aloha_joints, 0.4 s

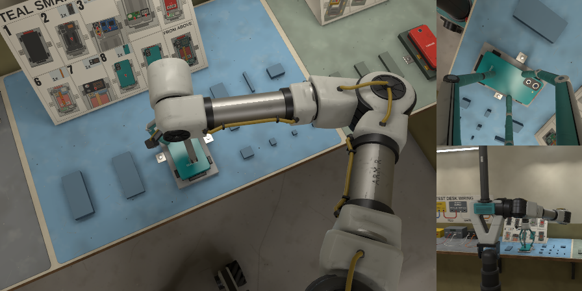R joints 70 48 -81 123 74 -92 75, 489 -154 32, 0 0 -100, 100 -2 0, 68, tips 0 -42 196, 34 19 196, -35 19 196. Torso joints 359. Base. Camera 114 -80 993, 33 -14 -93, -42 -91 -1
[1.227, 0.829, -1.405, 2.145, 1.292, -1.613, 1.304, 0.39, 0.000, -0.042, 0.196, 0.034, 0.019, 0.196, -0.035, 0.019, 0.196, 0.359, 0.000, 0.000, 0.000]

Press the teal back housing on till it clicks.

[1.196, 0.823, -1.424, 2.118, 1.258, -1.584, 1.290, 0.41, 0.000, -0.041, 0.197, 0.037, 0.023, 0.198, -0.037, 0.022, 0.198, 0.358, 0.000, 0.000, 0.000]
